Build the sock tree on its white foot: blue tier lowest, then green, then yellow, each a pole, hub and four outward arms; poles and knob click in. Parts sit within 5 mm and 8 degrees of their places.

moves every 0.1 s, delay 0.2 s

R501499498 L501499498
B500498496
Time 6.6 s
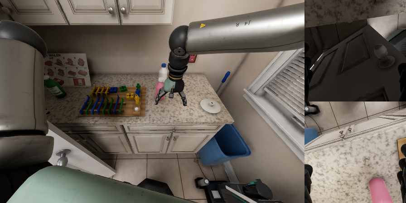C547 R524600344500600500402500519126t500425645i523574647m500574647r477574647e579507293 L344608334501600500598499481126t500576645i523426647m500426647r477426647e414524320 E512547

B501493485
B501487471
R505500499 B502481456
B502475445
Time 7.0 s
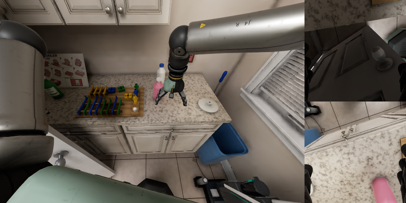C547 R525600344500600500402500519126t500425645i523574647m500574647r477574647e579507294 L344608334501600500598499481126t500576645i523426647m500426647r477426647e414524320 E512547

L505496499 B502471437
B502468430
B502468428
B502468429
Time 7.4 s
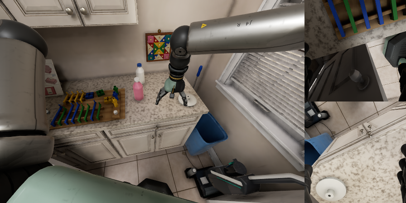C547 R525601344500600500402500520126t500425645i523574647m500574647r477574647e576507295 L344608333501600500598499480126t500576645i523426647m500426647r477426647e411523318 E512547

B501470432
B501474440
B501477448
B502483462
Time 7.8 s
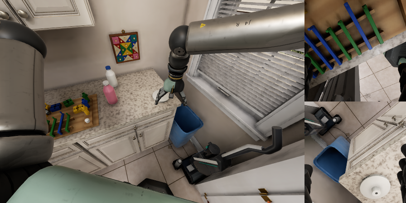C547 R524600344500600500402500519126t500425645i523574647m500574647r477574647e575507295 L343607333500600500598499480126t500576645i523426647m500426647r477426647e409524318 E512547

B501490476
hold
hold
hold
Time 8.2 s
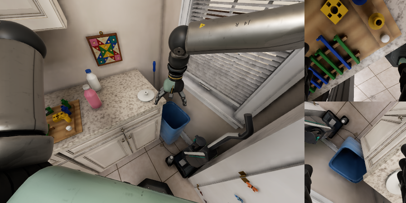C547 R523600344499600500402499519126t500425645i523574647m500574647r477574647e576507294 L343607333500600500598500480126t500576645i523426647m500426647r477426647e411524320 E512547

hold
hold
hold
hold
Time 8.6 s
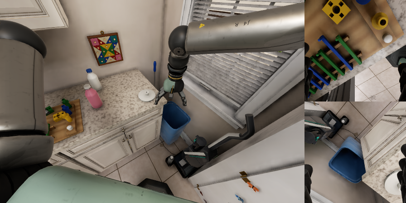C547 R524600344500600500402500519126t500425645i523574647m500574647r477574647e579507293 L344608334501600500598499481126t500576645i523426647m500426647r477426647e415524320 E512547

hold
hold
L500499498
R501495499e498497501 L501495499e500497500
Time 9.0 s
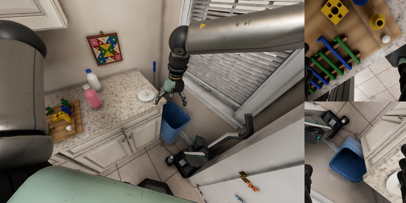C547 R524600344500600500402500519126t500425645i523574647m500574647r477574647e578507293 L343607334501600500598499480126t500576645i523426647m500426647r477426647e414524320 E512547

R503489499e498490501 L502487499e500490500
R503482498e498484501 L502480498e499483500
R501476497e498480501 L502475498e499480499
R500472498e497478500 L501472498e499477499
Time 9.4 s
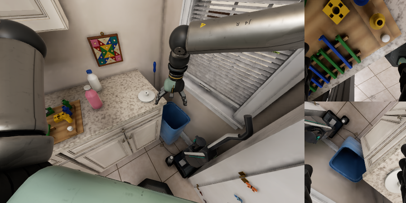C547 R525600344500600500402500519126t500425645i523574647m500574647r477574647e579508293 L344607334501600500598499480126t500576645i523426647m500426647r477426647e414524320 E512547

R500476498e497479501 L500476498e499479499
R501480498e497481502 L501480499e499481500
R501480499e497481502 L501480499e499482500
R501479499e497481502 L501479499e499481500
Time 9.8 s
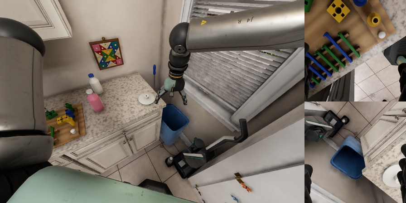C547 R524598344500600500402500519126t500425645i523574647m500574647r477574647e579507293 L344606334501600500598499481126t500576645i523426647m500426647r477426647e414522320 E512547

R501480498e498481502 L501479498e499481500
R501478498e498480501 L501477498e499480500
R501478498e497480501 L501477498e499480500
R501482498e498482502 L501481498e499482501
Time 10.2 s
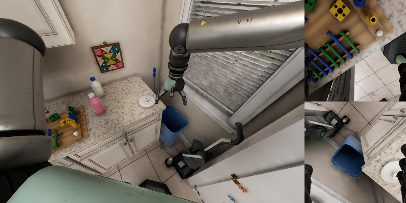C547 R524599344500600500402500519126t500425645i523574647m500574647r477574647e579508293 L344606333501600500598499480126t500576645i523426647m500426647r477426647e414524320 E512547

R501489498e498488504 L501489499e499488502
L501496499
hold
hold
